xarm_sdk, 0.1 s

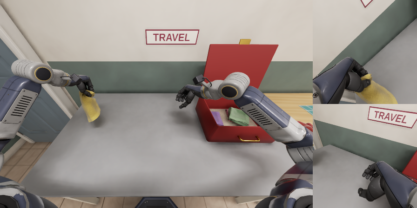R 510 -118 1061, 1 47 -88, 99 11 7, 36, tips 15 22 124, 21 72 125, 4 73 125, -13 73 121, -28 75 109. L 572 355 1075, 16 -1 -99, -98 13 -16, 2, tips 16 -35 125, 21 -53 126, 4 -52 126, -13 -48 122, -27 -49 109. Base. Head 0 42. Camera 117 1 1407, 74 0 -67, 0 -100 0
right.set_servo_cartesian([509.8, -117.8, 1061.4, 175.3, -27.6, 98.7])
right.set_gripper_position(318)
right.move_thumb(14.5, 21.6, 124.4)
right.move_index(20.9, 72.3, 125.5)
right.move_middle(4.3, 72.7, 125.0)
right.move_ring(-12.9, 72.5, 121.3)
right.move_little(-27.5, 74.6, 109.0)
left.set_servo_cartesian([571.9, 355.0, 1074.9, -170.8, 0.9, -97.6])
left.set_gripper_position(21)
left.move_thumb(16.3, -34.9, 124.9)
left.move_index(20.9, -52.7, 126.0)
left.move_middle(3.8, -51.9, 125.6)
left.move_ring(-13.2, -48.2, 122.0)
left.move_little(-27.1, -49.4, 109.5)
base.move(0.0, 0.0, 0.0)
head.move(0.0, 42.0)

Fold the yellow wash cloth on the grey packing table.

right.set_servo_cartesian([507.8, -109.5, 1061.4, 176.0, -31.1, 97.9])
right.move_thumb(14.7, 21.5, 124.4)
right.move_index(20.8, 72.6, 125.5)
right.move_ring(-12.9, 72.6, 121.2)
right.move_little(-27.5, 74.7, 108.9)
left.set_servo_cartesian([561.2, 335.2, 1092.1, -170.2, 0.4, -99.1])
left.set_gripper_position(0)
left.move_thumb(19.5, -72.1, 105.7)
left.move_index(19.4, -31.8, 115.8)
left.move_middle(4.6, -41.3, 120.1)
left.move_ring(-12.7, -46.4, 121.2)
left.move_little(-27.0, -49.3, 109.5)
base.move(0.0, -0.1, 0.0)
